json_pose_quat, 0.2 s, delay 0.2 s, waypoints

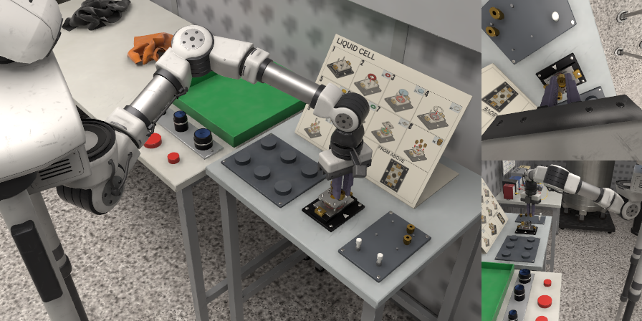R 767 -98 99, 0 0 -100, -100 2 0, 16. Base. Camera 188 -878 1006, 30 70 -64, 91 -42 -4
{"arm": {"position": [0.767, -0.098, 0.099], "rotation": [0.001, 0.701, -0.713, -0.002], "gripper": 0.016}, "base": [0.000, 0.000, 0.000]}

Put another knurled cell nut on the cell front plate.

{"arm": {"position": [0.763, -0.084, 0.087], "rotation": [-0.001, 0.781, -0.625, -0.002], "gripper": 0.000}}
